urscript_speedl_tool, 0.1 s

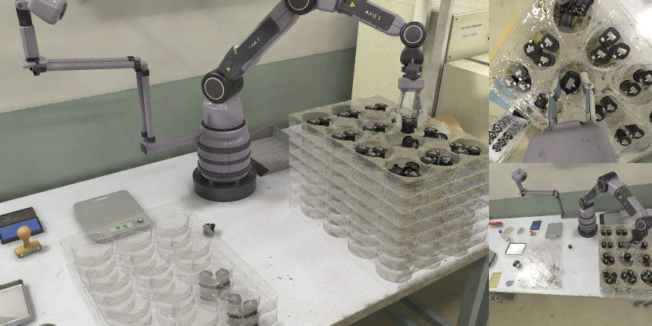R 389 488 1145, -1 95 -32, -100 0 3, 33. Camera 1621, 0 46 89, 100 0 0

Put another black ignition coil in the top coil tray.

speedl(in_tool([0.006, -0.001, 0.080, 0.00, 0.00, 0.00]), a=5)
rq_move(177)
